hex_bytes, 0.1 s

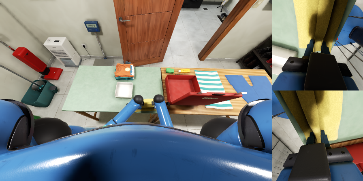R 192 850 270, 12 99 10, -1 -10 99, 24. L 24 848 266, 3 99 12, 0 12 -99, 29. Base. Head 0 63. Camera 1692, 0 89 45, 100 0 0

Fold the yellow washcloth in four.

7FF7F07F5800800800D998038168008047FB802CBC800800800800800
